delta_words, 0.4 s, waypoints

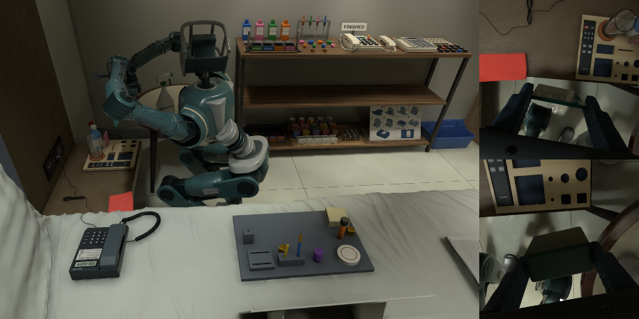R -511 870 1643, -1 100 0, -27 -1 96, 70. L -512 739 1374, -25 97 -1, 1 1 100, 59. Base. Camera 1547, 2 59 81, 100 -4 0

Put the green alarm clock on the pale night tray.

R left 80 down 111 near 48 cw 5 close 4 L right 0 close 3 B500500500
